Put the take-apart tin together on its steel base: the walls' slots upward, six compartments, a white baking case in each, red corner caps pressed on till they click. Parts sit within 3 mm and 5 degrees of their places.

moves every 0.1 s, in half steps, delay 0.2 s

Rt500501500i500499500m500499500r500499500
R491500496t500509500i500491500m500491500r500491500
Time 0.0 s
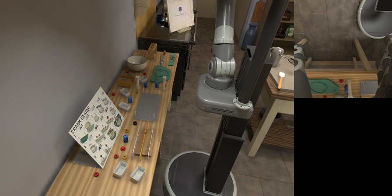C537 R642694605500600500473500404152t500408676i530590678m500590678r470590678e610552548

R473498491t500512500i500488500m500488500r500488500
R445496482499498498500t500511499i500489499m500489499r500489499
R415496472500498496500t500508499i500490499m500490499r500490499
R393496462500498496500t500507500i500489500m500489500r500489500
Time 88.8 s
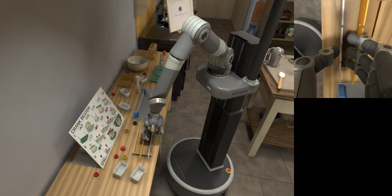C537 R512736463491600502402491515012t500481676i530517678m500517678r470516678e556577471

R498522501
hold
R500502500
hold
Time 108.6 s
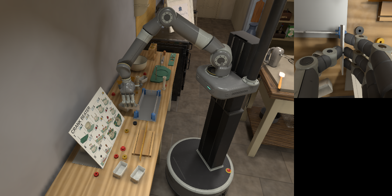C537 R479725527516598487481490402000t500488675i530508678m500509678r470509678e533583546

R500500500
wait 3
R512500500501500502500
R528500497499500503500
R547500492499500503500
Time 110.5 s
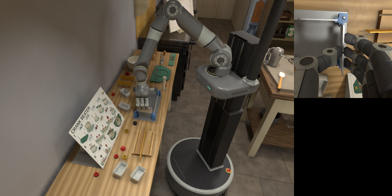C537 R502728523510598486480488403000t500488675i530508678m500509678r470509678e540573546

R501502502
R501504502
R500506500
R500504500
hold
R502502499
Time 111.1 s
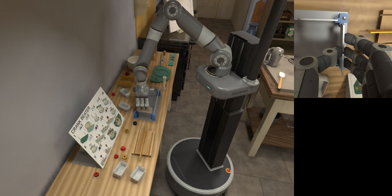C537 R502729523511598486480488403000t500488675i530508678m500509678r470509678e539573546

R503502498
R502502499499500498500
R500502500500500496500
R497504502499500494500e492510495
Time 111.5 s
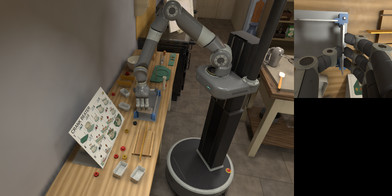C537 R502729523511598486480488403000t500488675i530508678m500509678r470509678e539574546

R496506500499500494500e491512496
R497508499
R500510500
hold
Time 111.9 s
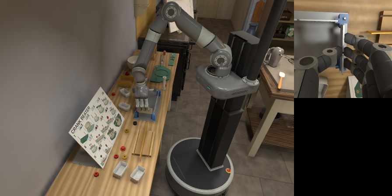C537 R502730523515598485480488403000t500488675i530508678m500509678r470509678e537576546

hold
hold
R500500500
R500502500
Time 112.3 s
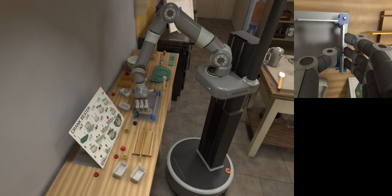C537 R502732523515598485480488403000t500488675i530508678m500509678r470509678e537577546

R500512500
R500522500
R500530500
R500534500
R500534500
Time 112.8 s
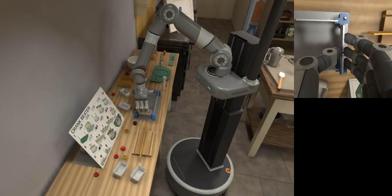C537 R502735523515598485480488403000t500488675i530508678m500509678r470509678e534580546

R500528500t500516493i500492497m500492497r500491497
R500514500t500505498i500497499m500497499r500497499
R500504500t500499500i500501500m500501500r500501500
Rt500498500i500502500m500502500r500502500
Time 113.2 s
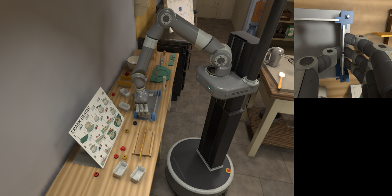C537 R502742523515598485480488403000t500488675i530509678m500509678r470509678e532585546

Rt500497500i500503500m500503500r500503500
Rt500496500i500504500m500504500r500504500
Rt500494500i500506500m500506500r500506500
Rt500496500
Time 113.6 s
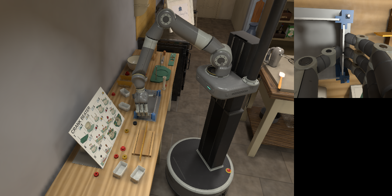C537 R502742523515598485480488403002t500485676i530511678m500511678r470512678e532585546

hold
hold
hold
hold
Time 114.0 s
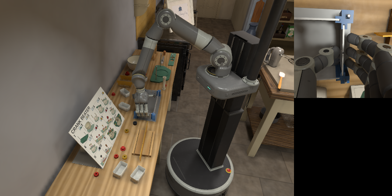C537 R502742523515598485480488403012t500481676i530516678m500516678r470517678e532585546

R500484500
R500468500
R500458493500504500500
R500458481500514500500
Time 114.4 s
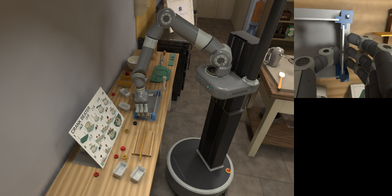C537 R502739523514598485480488403012t500481676i530517678m500517678r470517678e533582546

R502472454502534503500
R502490426503556505500
R502500407506568506500
R500500404506572506500
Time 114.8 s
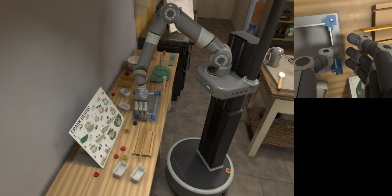C537 R502732513508598483456489411012t500481676i530517678m500517678r470517678e536575539

R501500410506568506500
R502500419506562506500
R501500422507560503500
R499500421505558501500e527500390
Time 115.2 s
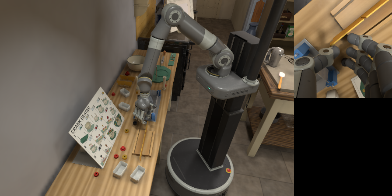C537 R502733493496599487418490444012t500481676i530517678m500517678r470517678e538572516

R499500418507558503500e532504391
R500500420508560502500e538510390
R500500420507560500500e544516391
R500500432506550499500e541518409
